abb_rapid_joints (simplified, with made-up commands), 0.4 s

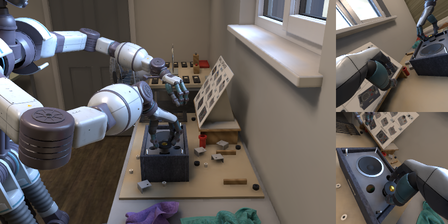R joints 86 46 -89 118 49 -61 50, 614 -47 1013, -1 -1 -100, 86 51 -2, 49, tips 22 22 153, 34 91 155, 9 92 154. L joints 83 75 -91 98 -30 24 103, 686 353 1037, 31 -36 -88, -58 67 -47, 23, tips 22 -37 153, 33 -80 155, 9 -80 155. Torso joints 552. Base. Camera 657 -1185 1588, -2 93 -37, 100 1 -3
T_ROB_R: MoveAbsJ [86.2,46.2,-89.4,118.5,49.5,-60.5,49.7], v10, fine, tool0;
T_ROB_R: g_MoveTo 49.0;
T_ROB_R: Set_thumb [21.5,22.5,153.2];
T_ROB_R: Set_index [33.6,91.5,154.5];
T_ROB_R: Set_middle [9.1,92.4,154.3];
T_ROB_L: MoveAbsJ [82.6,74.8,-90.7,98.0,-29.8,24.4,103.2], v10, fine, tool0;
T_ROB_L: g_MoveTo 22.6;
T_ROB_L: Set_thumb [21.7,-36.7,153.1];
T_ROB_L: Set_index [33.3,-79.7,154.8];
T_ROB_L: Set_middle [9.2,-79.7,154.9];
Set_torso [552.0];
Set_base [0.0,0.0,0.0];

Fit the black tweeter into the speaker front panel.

T_ROB_R: MoveAbsJ [87.9,44.0,-90.0,115.1,57.3,-64.2,46.1], v40, fine, tool0;
T_ROB_R: g_MoveTo 34.2;
T_ROB_R: Set_thumb [22.4,36.3,151.2];
T_ROB_R: Set_index [32.7,84.2,153.5];
T_ROB_R: Set_middle [9.0,85.2,152.5];
T_ROB_L: g_MoveTo 22.7;
T_ROB_L: Set_thumb [21.7,-36.7,152.9];
T_ROB_L: Set_index [33.4,-80.0,154.9];
T_ROB_L: Set_middle [9.2,-79.6,154.9];
Set_base [0.0,0.1,0.0];
